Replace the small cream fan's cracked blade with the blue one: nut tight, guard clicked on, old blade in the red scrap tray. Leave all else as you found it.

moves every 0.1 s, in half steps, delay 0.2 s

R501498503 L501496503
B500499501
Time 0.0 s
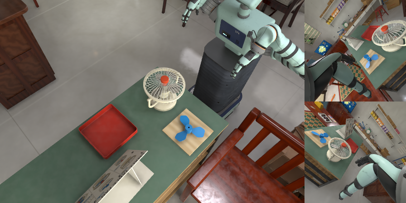C558 R553709514500600500425500434081t513490603i518589604m503590605e531690588 L604716428500600500575500566081t513510603i518411604m503410605e684708422

B500495505
B501489511
B501484517
B501479522
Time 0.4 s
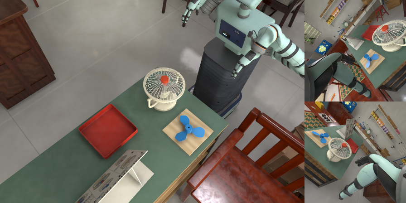C558 R553709513500600501426500433081t513490603i518589604m503590605e528690587 L605716428500600501574500567081t513510603i518411604m503410605e684708424

B502474527
B503469532
B503464537
B504460542
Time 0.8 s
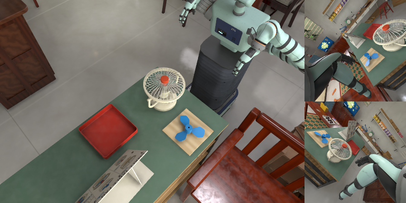C558 R546709514500600500433500426081t513490603i518589604m503590605e518690585 L607716434500600500567500574081t513510603i518411604m503410605e686708435

B505456547
B505452551
B505447555
B506444558
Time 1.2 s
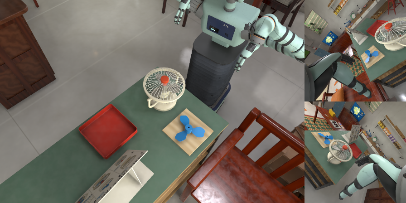C558 R539709513500600500443500418081t513490603i518589604m503590605e499690579 L609716442500600500557500582081t513510603i518411604m503410605e687708455

B506441561
B507438564
L499498502 B508436568
B508434570
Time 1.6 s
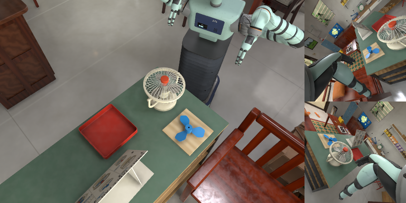C558 R528709510500600500459500409081t513490603i518589604m503590605e476690568 L610716454499600500541500591081t513510603i518411604m503410605e684708481

B508431572
B508430574
B509429574
B509428575
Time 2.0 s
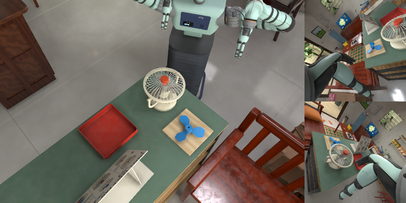C558 R514709503500600500484500401081t513490603i518589604m503590605e453690549 L608716469499600500517500599081t513510603i518411604m503410605e676708510

B509428576
B509428576
B509428575
B509429574
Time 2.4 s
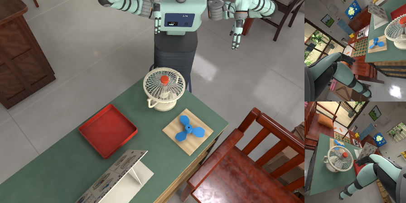C558 R504709493500600500507500400081t513490603i518589604m503590605e434690524 L603716482499600500493500600081t513510603i518411604m503410605e659708538

B508430573
B508432572
B508434570
B508435567
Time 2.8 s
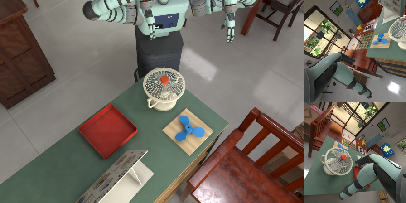C558 R496709482500600500529500404081t513490603i518589604m503590605e421690496 L595716494500600500471500596081t513510603i518411604m503410605e637708561

B507438564
B506441562
B506445559
B506448554
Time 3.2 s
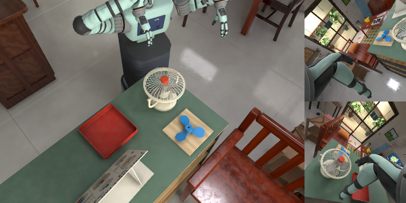C558 R491709472500600500545500411081t513490603i518589604m503590605e415690469 L587716501500600500455500589081t513510603i518411604m503410605e613708576

B505452550
B504456546
B504460542
B503464537
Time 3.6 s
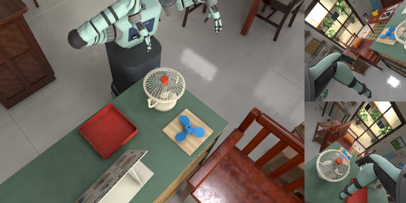C558 R489709463500600500559500419081t513490603i518589604m503590605e414690448 L579716506500600500441500581081t513510603i518411604m503410605e593708585

B503469532
R501496504 B502474527
B501480522
B501485516
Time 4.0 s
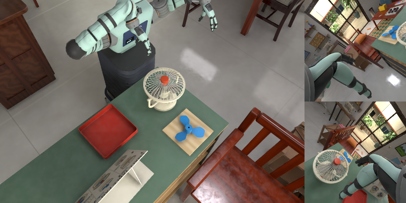C558 R488709456500600500567500426081t513490603i518589604m503590605e415690434 L574716509500600500433500574081t513510603i518411604m503410605e580708589

B501489511
B501495506
hold
hold
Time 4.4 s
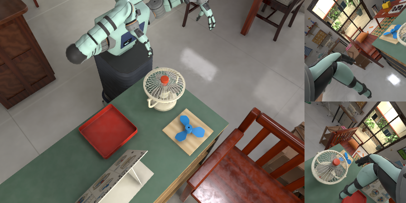C558 R489709454500600500570500428081t513490603i518589604m503590605e416690429 L572716510500600500430500572081t513510603i518411604m503410605e575708590

hold
hold
hold
hold
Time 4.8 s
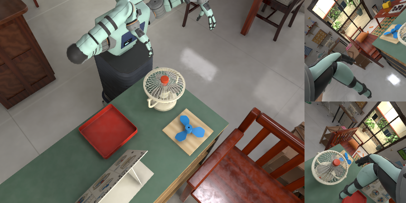C558 R489709455500600500570500428081t513490603i518589604m503590605e417690429 L572716510500600500431500572081t513510603i518411604m503410605e575708590

hold
hold
Lt512495501i500497499m500497500
Lt523482500
Lt521472500
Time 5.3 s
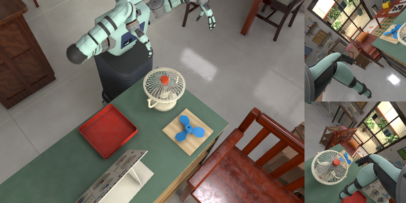C558 R489709455500600500570500428081t513490603i518589604m503590605e417690429 L572716510500600500431500572081t513510603i518411604m503410605e575708590

Lt513460497
Lt505455489
Lt500456480
Lt496463474
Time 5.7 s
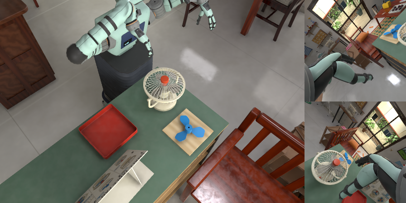C558 R489709455500600500570500428081t513490603i518589604m503590605e417690429 L572716510500600500431500572055t536476604i518408603m503408605e575708590

Lt495477477
Lt496488485
Lt500496492
Lt507498493
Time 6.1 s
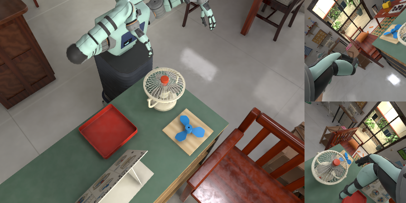C558 R489709455500600500570500428081t513490603i518589604m503590605e417690429 L572716510500600500431500572010t534431574i518408603m503408605e575708590

Lt508498494
hold
hold
L497496501
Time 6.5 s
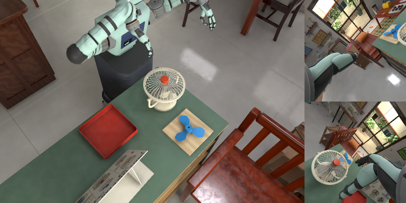C558 R489709455500600500570500428081t513490603i518589604m503590605e417690429 L572716510500600500431500572008t541428567i518408603m503408605e575708590

L495494502
hold
hold
hold
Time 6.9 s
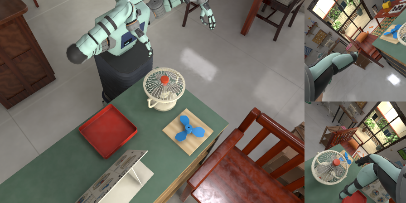C558 R489709455500600500570500428081t513490603i518589604m503590605e417690429 L572716510500600500430500572008t541428567i518408603m503408605e575708590

R517528493t500505501i500495501m500495500 L482516496498516499500
R538558484t500510501i500490501m500489500 L465536492494530500500
R547568481500502500500t500507502i500495501m500496500 L461544490492534499500
R547568483t500521502i500487502m500492500 L461544490492536499500
R544568484t500503500i500497500m500497500 L461544490494536500500
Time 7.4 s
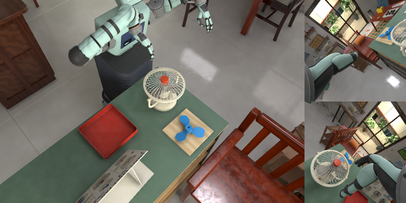C558 R496719452499600500569501428072t513497605i518581606m503582605e422694426 L566723508500600496444503583008t541428567i518408603m503408605e575712593

R542566483t500498499m500496500 L458542491494536500500
R545566482t500494498 L458542491493534502500
R547564481499502497500t501512500i500493501m500493500 L459544489493534502500
R553558477t500499500i500500499m500499500 L462544488492536499500
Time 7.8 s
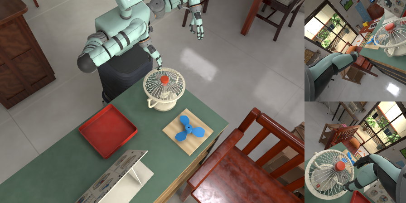C558 R507735448499600500569501428064t513501605i518577606m503578605e430701422 L558733506499600491469508595008t541428567i518408603m503408605e576718597

R555548477t500497499i500502499m500501500 L462544488492536499500
R534526487i500504499m500503500 L461544490493536502500
R510506495 L460542492493536502500
Rt500499500 L458542491494534500500e513552481
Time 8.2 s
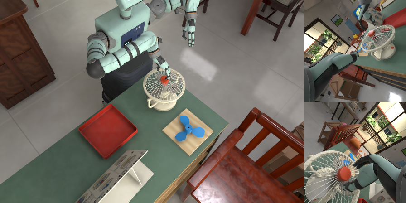C558 R517745444499600500568501427061t513503605i518577605m503577605e438707421 L551742503497599487492513599008t541428567i518408603m503408605e577725598

L459542489494534500500e514558478
L462542488494536500500
L462544488492536499500
L462544488492534499500
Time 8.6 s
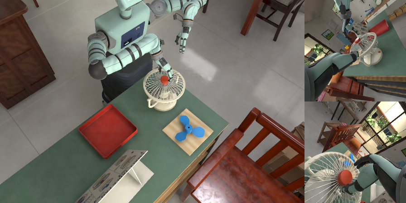C558 R517746443500600500568500427064t513501605i518577605m503577605e438707421 L541753500493598483522518596008t541428567i518408603m503408605e579736594

L464544489494532500500
L465550490494530500500
L472560490494522500500
L481578489493510502500
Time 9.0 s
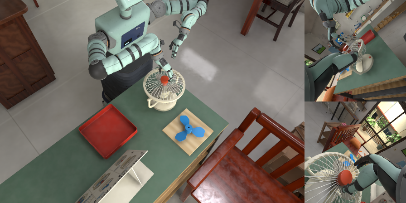C558 R518746443500600500568500427064t513501605i518577605m503577605e438707421 L533765498488597480545523586008t541428567i518408603m503408605e580749589

L488590485492498504500
L489590479492492504500e470594502
L484584469492486504500
L477570447492478504500
